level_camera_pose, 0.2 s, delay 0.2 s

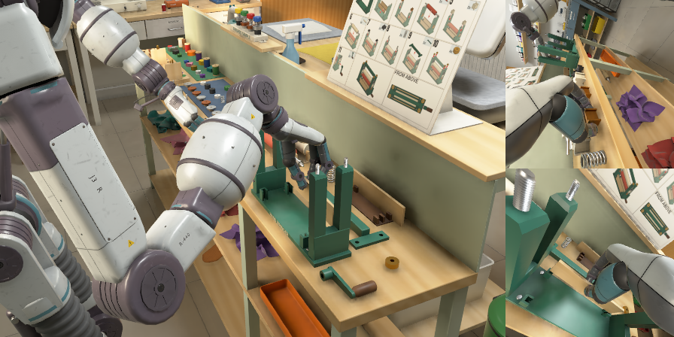R 100 582 1032, 8 99 -14, 92 -1 40, 1, tips 21 50 152, 29 72 153, 5 72 153. L -169 653 1480, 59 76 26, -45 4 89, 27, tips 22 -35 153, 29 -83 154, 6 -83 154. Base. Camera 672, -2 47 88, 100 4 0
R525646508508599486592499540001t500500500i500500500m500500500 L458663620559576526455504589027t500500500i500500500m500500500 B500500500

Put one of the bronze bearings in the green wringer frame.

R525647508508599485593498537000t502525489i500481492m501491496 L458663620559576526455504589013t503470489i501520493m501512496
